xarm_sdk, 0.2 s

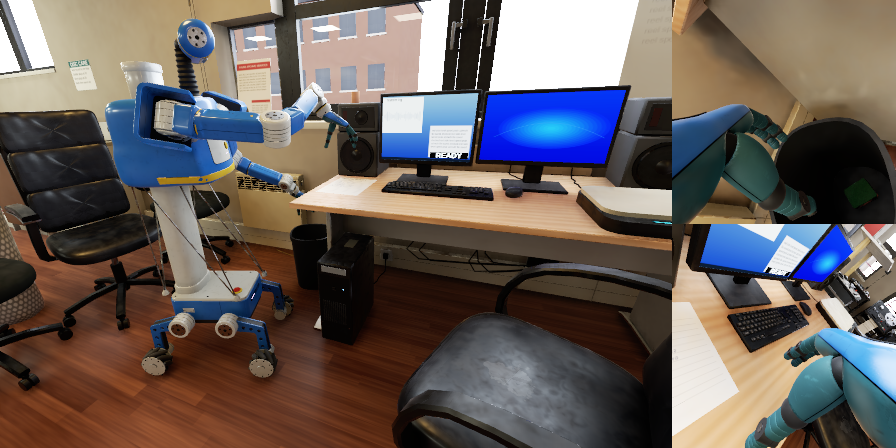R 602 108 953, 0 0 -100, 100 0 0, 96, tips 15 -12 123, 21 106 124, 4 106 125. L 364 514 512, 0 0 -100, -82 -57 0, 77, tips 15 -1 124, 21 -92 125, 4 -92 125. Base. Camera 662 -1199 1125, -6 92 -38, 100 6 -4
right.set_servo_cartesian([602.0, 108.5, 952.6, -179.9, 0.1, 90.0])
right.set_gripper_position(850)
right.move_thumb(15.0, -12.0, 123.1)
right.move_index(21.2, 105.6, 124.3)
right.move_middle(4.0, 106.3, 125.3)
left.set_servo_cartesian([364.1, 514.1, 512.3, 179.7, 0.0, -55.2])
left.set_gripper_position(680)
left.move_thumb(14.6, -0.6, 124.4)
left.move_index(21.2, -92.4, 125.4)
left.move_middle(4.4, -92.5, 125.4)
base.move(0.0, 0.0, 0.0)

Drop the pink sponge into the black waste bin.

finish()
